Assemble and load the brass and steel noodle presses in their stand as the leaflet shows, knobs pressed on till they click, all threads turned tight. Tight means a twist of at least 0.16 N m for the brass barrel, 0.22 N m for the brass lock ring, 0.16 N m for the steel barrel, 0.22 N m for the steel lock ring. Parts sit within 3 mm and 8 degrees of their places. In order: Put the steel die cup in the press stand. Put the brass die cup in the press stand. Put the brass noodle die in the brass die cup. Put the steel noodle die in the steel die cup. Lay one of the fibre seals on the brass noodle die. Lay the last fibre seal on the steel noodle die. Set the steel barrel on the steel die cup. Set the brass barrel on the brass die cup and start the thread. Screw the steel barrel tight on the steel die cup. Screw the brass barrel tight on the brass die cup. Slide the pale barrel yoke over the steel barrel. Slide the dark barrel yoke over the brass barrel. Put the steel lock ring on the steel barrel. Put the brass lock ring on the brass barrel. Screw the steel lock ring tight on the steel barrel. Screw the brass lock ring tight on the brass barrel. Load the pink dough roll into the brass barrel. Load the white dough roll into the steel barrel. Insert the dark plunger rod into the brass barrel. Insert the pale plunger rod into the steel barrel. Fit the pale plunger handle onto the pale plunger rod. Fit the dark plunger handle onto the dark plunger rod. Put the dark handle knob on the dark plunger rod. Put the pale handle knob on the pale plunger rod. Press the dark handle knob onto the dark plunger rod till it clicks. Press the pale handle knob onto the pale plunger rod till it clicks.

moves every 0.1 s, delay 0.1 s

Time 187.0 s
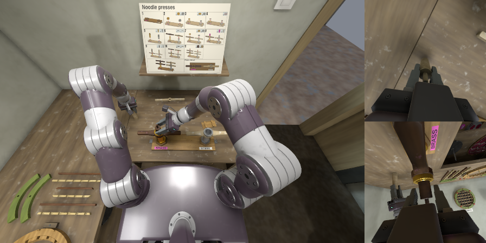C556 R469646331421561494508500400044e533555299 L419667376494598516595500532029e438560321 E500557

R500498499
R500488499
R501476499
R501468499
R502466500 L501497499
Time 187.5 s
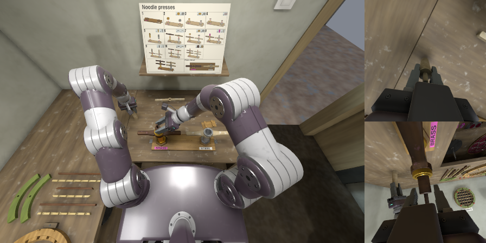C556 R469641331421561494508500400044e534552297 L419667376494599516595500532029e438560321 E500557

R507469502500500497500 L502489499
R517475505500500492500 L506478497500501500500
R536485511501499485500 L522471491500504500500
R555496517501499479509 L538468486500506500500
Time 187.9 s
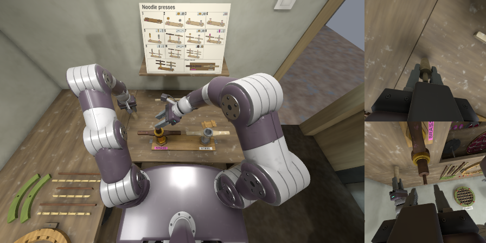C556 R473628332425566495507500400044e538544290 L420663375495598516595500531029e439557319 E500557

R566505521502500474500 L550470482500507500500
R569510522502499470500 L556473479499508499500
R570511522504491468500 L558477478499508499500
R570512522505483467500 L558480478499509499500
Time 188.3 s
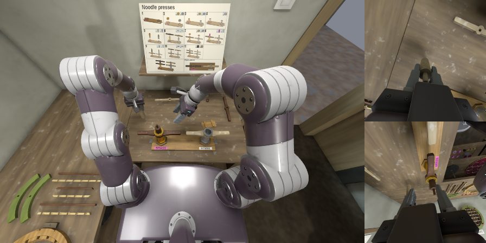C556 R497629341452588496508500400053e542539290 L439650369496598518598501521029e449546310 E500557

R570512523507477468500 L559481477500510499500
R570511523509474470500 L560480477500510499500
R570510523510472475500 L560480477499510499500
R568509524510470481500 L560481477499510499500
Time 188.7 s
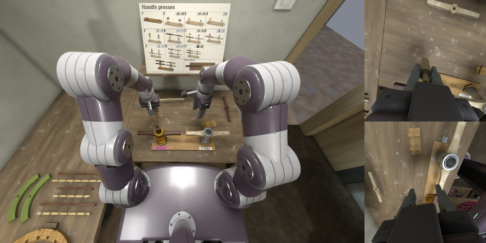C556 R527634351495600499538501408053e543541295 L464642360498598518600501508029e461538299 E500557

R565509524507469489500 L560481477499510499500
R562509523503468495500 L560481477499510499500
R562510522501468498500 L560481478500511499500
R562511522501470499500 L560481478500510499500
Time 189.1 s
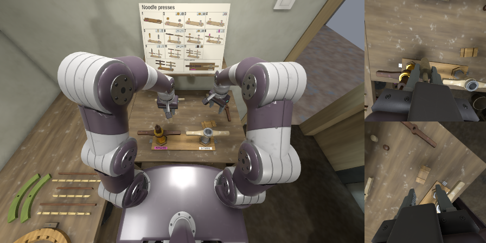C556 R554638362509599511575500434053e550543300 L489634351500598518600501494029e469535290 E500557

R561513521501471499500 L559481477499509499500
R559515520501472499500 L559481477499509499500
R552518518501477499500 L559484477499509499500
R544519515501481499500 L559487477499509499500
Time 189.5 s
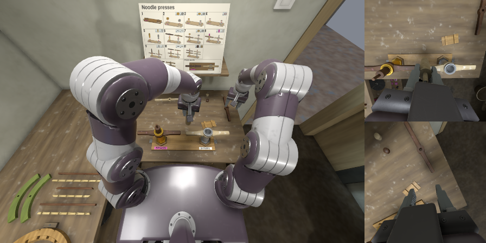C556 R579644372504599514596500471053e563549308 L514626342502598517598501480029e476534285 E500557

R529519509501487499500 L552494480500507498500
R515517504501492499500 L541501483500505498500
R505510501500496499500 L525508489500503499500
L511512494500502499500
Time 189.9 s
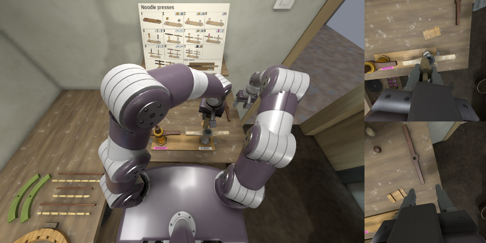C556 R592652377501599515600500491053e571557314 L536624334505598517595501470029e485537284 E500557

R499500499 L504509497
hold
hold
hold
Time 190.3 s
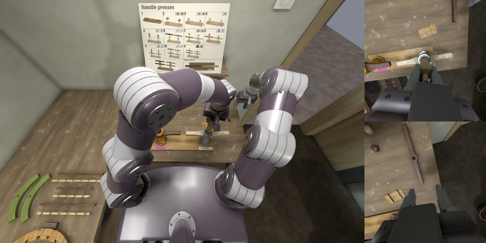C556 R593653377501599515600500492053e572558315 L539627333506598517595500468029e488539285 E500557

L499499500
hold
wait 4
R498498500
R497498500
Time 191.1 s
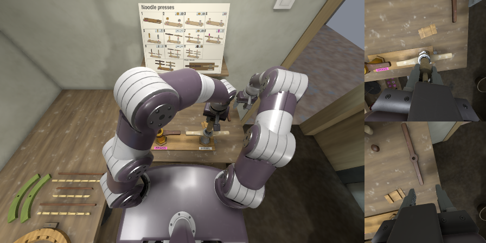C556 R593653377501599515600500492053e572558315 L539627333506598517595500468029e488539285 E500557

hold
hold
hold
L498505498
L497511497
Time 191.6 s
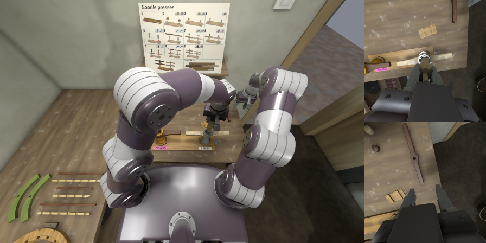C556 R593652377501599515600500492053e572558315 L539627333506598517595500468029e488539285 E500557

L498512497
L499511498
L498516499
L498522499
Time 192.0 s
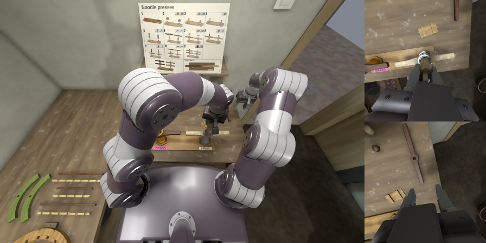C556 R593652377501599515600500492053e572558315 L539633333506598517595500468029e490540286 E500557

L499526499
L499526499
L499521499
L499515499
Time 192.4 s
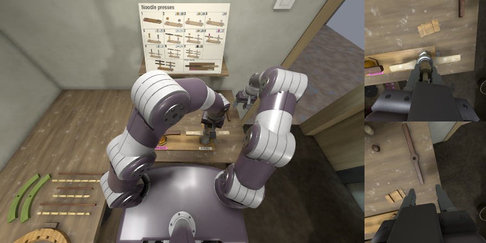C556 R593652377501599515600500492053e572558315 L539643333505598517595500468029e494543289 E500557

L499507499
hold
hold
hold
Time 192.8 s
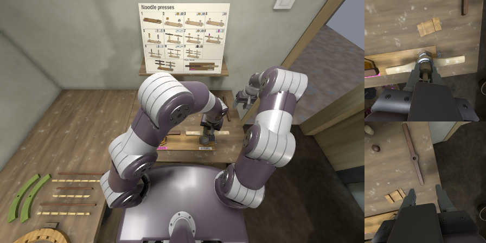C556 R592652377501599515600500492053e571558315 L539648333506598517595500468029e495545290 E500557

L499499499500500500515
hold
hold
hold
L499494499
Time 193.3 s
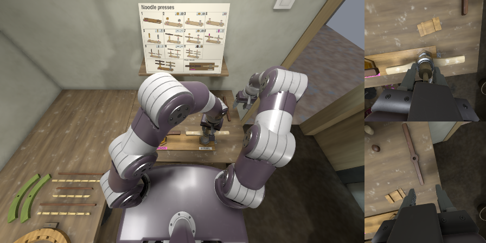C556 R593652377501599515600500492053e572558315 L539648333506598516595500468044e495545290 E500557

L499485499
L499478499
L499474499
L499474499
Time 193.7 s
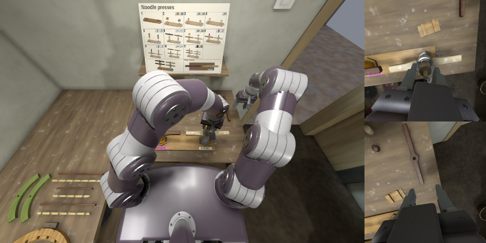C556 R592652377501599515600500492053e572558315 L539642333506598517595500468044e493543289 E500557

L499473499
L499472499
L498469499500501500500
L490474505501502500500
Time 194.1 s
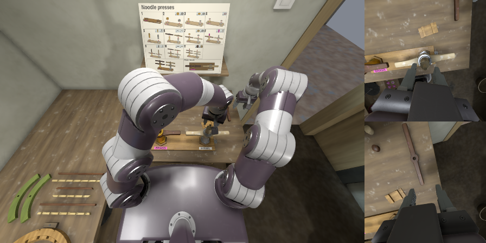C556 R593652377501599515600500492053e572558315 L539631333506598517595500468044e489539285 E500557

L479486517504503499500
R499499499 L468502529506505498511
L459515537508507497500
L455522541510508495500
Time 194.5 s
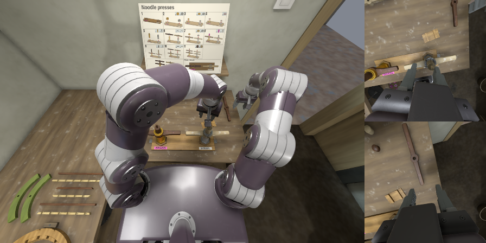C556 R592652377501599515600500492053e571558315 L533625338508598520594500465044e482536285 E500557

L455525542511508495500
L459523538511508495500
L466520531509507496500
L471517527508506496500
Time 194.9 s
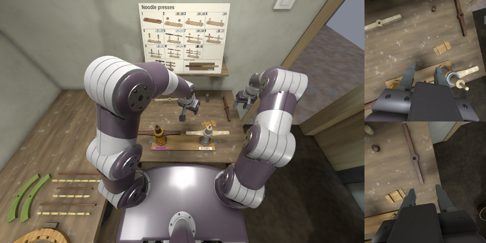C556 R593653377501599515600500492053e572558315 L513635357519593532588499452055e476537292 E500557

L473517525508506496500
L473516523507505497500e489512519
L473515522507504497500e488512519
L475514521507504497500
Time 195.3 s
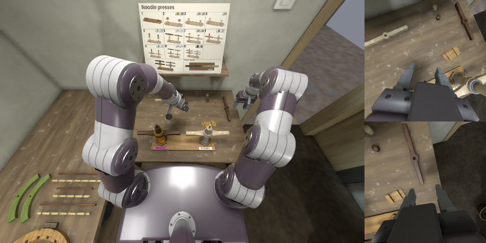C556 R593652377501599515600500492053e572558315 L502643368528588539583499444055e471541300 E500557

L474516524507506496500
L468521533508508494500
L462526541510509492500
L462529545510509491500
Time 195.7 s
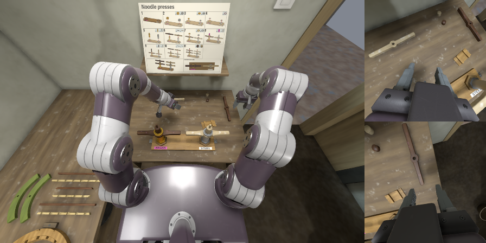C556 R593652377501599515600500492053e572558315 L492649377535583544578500438055e463550309 E500557

L465529547509509491500
L470529549509508492500
L476529549507507493500
L484527544504505496500
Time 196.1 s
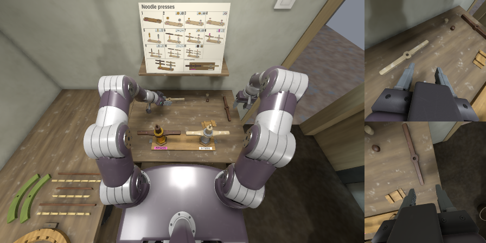C557 R593652377502599515600500492053e572558314 L477661396551572547569499427055e450571324 E500557

L491523536501504500500
L496518525497503505500
L498513515495502508500
L502508510496501507500
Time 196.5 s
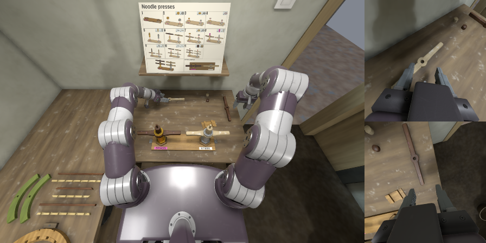C557 R593652377502599515600499492053e572558314 L471673415557570543561499421055e446591334 E500557

L504505507498500504500
L503502504
hold
hold
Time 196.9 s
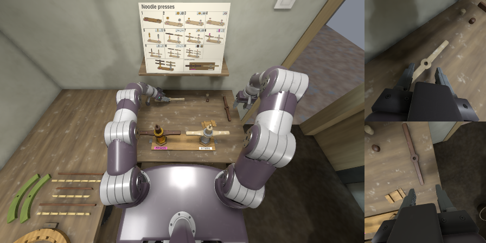C557 R593652377502599515600500492053e572558314 L471676418553575540560500420055e448596336 E500557

hold
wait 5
L501499499
hold
hold
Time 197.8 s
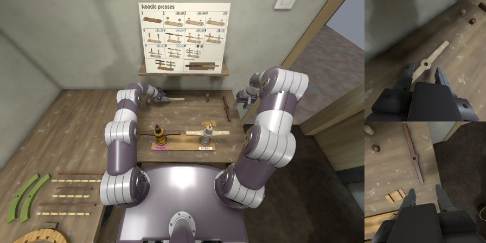C557 R593652377502599515600500492053e572558314 L472676419552575540561500420055e448596337 E500557

hold
L506506501
L512513504500501500500
L512515505
L509512505
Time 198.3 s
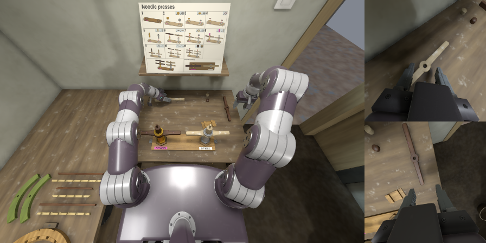C557 R593652377502599515600500492053e572558314 L474679420553575539560500420055e450600338 E500557

L506508504
L505506502
hold
hold
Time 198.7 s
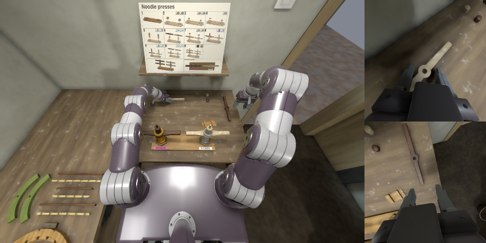C557 R593652377502599515600500492053e572558314 L478683422553575539560500420055e451606338 E500557

hold
hold
L500499499500500500468
hold
hold
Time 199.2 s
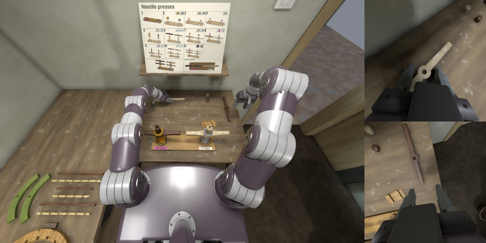C557 R593652377502599515600500492053e572558314 L478683422553575539560500420049e452607338 E500557

hold
hold
hold
R499493502501499500500 L500490496
R498489506502499500500 L500481492
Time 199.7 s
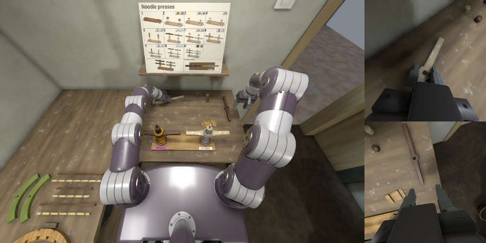C557 R593652377501599515600500492053e572558314 L478683422553575539560500420032e452607338 E500557

R494497516503498500500 L503474477
R491512526505497500500 L507475458
R491527533507496500500 L510477444
R492537534508496499500 L512480437499502500500
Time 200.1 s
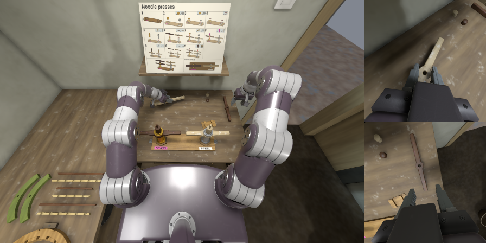C557 R590654386501598520600500496053e571560317 L480674410552575541561501421032e453589334 E500557

R493541528508496499500 L518478436499503500500
R496537520507497500500 L524474440498505500500
R498528512505498500500 L531469447498505500500
R499519507 L537464453499506500500
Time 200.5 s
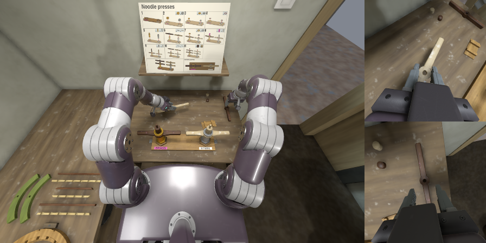C557 R588670397500596528600500501053e572574326 L489664385553575538558500418032e456568320 E500557

R499510503 L541460459500506500500
L543459465499506500500
L545457469499506499500
R500499499501500500500 L546456472500506499500
